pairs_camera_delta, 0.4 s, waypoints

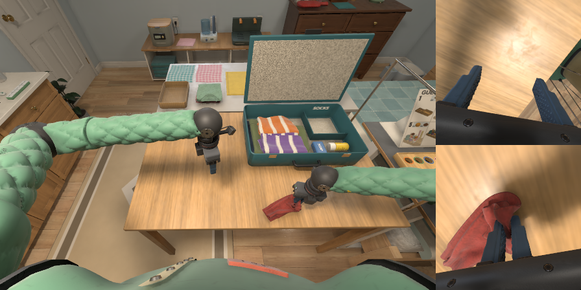R 346 239 814, -10 60 79, 98 19 -2, 9. L -29 65 710, 1 62 79, 27 76 -60, 71. Base. Head 0 52. Camera 1620, -1 -62 -79

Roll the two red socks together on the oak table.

R: position x=-5 y=-5 z=-9 rotation rx=-1.3 ry=+5.6 rz=-7.9 grip=-3 | L: position x=+0 y=+0 z=+0 | base forward=+0 left=+0 turn_left=+0.0
